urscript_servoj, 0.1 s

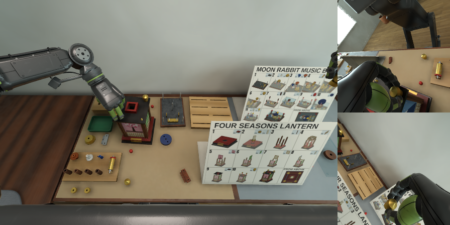R joints 96 95 -60 115 106 -85 1, 352 -395 455, 0 0 -100, 92 40 0, 18, tips 15 28 124, 23 61 126, 6 61 126, -10 43 56, -22 42 51. L joints 90 49 -103 90 128 -81 -102, 409 208 215, 0 -2 -100, 70 71 -1, 17, tips 16 -29 124, 23 -61 125, 6 -62 126, -10 -43 56, -22 -42 51. Torso joints 473. Base. Head 0 55. Camera 95 -1 681, 57 0 -82, 0 -100 0
servoj([1.6678, 1.6534, -1.0426, 2.0088, 1.8444, -1.4849, 0.0181]) # right
rq_move(207) # right
set_thumb([0.015, 0.028, 0.124]) # right
set_index([0.023, 0.061, 0.126]) # right
set_middle([0.006, 0.061, 0.126]) # right
set_ring([-0.010, 0.043, 0.056]) # right
set_little([-0.022, 0.042, 0.051]) # right
servoj([1.5712, 0.8611, -1.7982, 1.5738, 2.2352, -1.4198, -1.7740]) # left
rq_move(209) # left
set_thumb([0.016, -0.029, 0.124]) # left
set_index([0.023, -0.061, 0.125]) # left
set_middle([0.006, -0.062, 0.126]) # left
set_ring([-0.010, -0.043, 0.056]) # left
set_little([-0.022, -0.042, 0.051]) # left
set_torso([0.473])
set_base([0.000, 0.000, 0.0000])
set_head([0.0011, 0.9605])

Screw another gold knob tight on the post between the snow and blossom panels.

servoj([1.6689, 1.6546, -1.0415, 2.0092, 1.8461, -1.4860, 0.0182]) # right
rq_move(247) # right
set_thumb([0.016, 0.040, 0.121]) # right
set_index([0.022, 0.055, 0.124]) # right
set_middle([0.005, 0.054, 0.123]) # right
set_little([-0.021, 0.041, 0.052]) # right
servoj([1.5711, 0.7198, -1.7957, 1.4955, 2.1581, -1.6557, -2.0983]) # left
rq_move(248) # left
set_thumb([0.014, -0.040, 0.121]) # left
set_index([0.023, -0.056, 0.123]) # left
set_middle([0.006, -0.055, 0.123]) # left
set_ring([-0.010, -0.043, 0.055]) # left
set_little([-0.021, -0.042, 0.051]) # left
set_head([-0.0017, 0.9581])
